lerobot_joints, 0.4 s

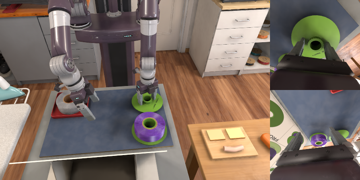R joints -2 49 21 60 24 49 -98, 581 -99 156, 4 31 -95, -100 9 -1, 94. L joints -7 38 43 82 0 17 31, 433 143 35, 0 0 -100, -40 92 0, 68. Torso joints 747. Base. Camera 1146 38 755, -74 5 -67, 8 100 -2
{"right_j1.pos": -2.3, "right_j2.pos": 49.1, "right_j3.pos": 20.6, "right_j4.pos": 60.4, "right_j5.pos": 24.1, "right_j6.pos": 49.3, "right_j7.pos": -98.4, "right_grip.pos": 100, "left_j1.pos": -7.0, "left_j2.pos": 37.6, "left_j3.pos": 43.2, "left_j4.pos": 81.7, "left_j5.pos": -0.5, "left_j6.pos": 17.3, "left_j7.pos": 31.1, "left_grip.pos": 72, "t1.pos": 747.3, "forward.pos": 0.0, "left.pos": 0.0, "turn_left.pos": 0.0}

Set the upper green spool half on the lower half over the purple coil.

{"right_j1.pos": -2.3, "right_j2.pos": 49.1, "right_j3.pos": 20.6, "right_j4.pos": 60.4, "right_j5.pos": 24.1, "right_j6.pos": 49.4, "right_j7.pos": -98.4, "right_grip.pos": 100, "left_j1.pos": -7.0, "left_j2.pos": 37.5, "left_j3.pos": 43.3, "left_j4.pos": 81.8, "left_j5.pos": -0.4, "left_j6.pos": 17.1, "left_j7.pos": 30.8, "left_grip.pos": 30, "t1.pos": 747.3, "forward.pos": 0.0, "left.pos": 0.2, "turn_left.pos": 0.0}
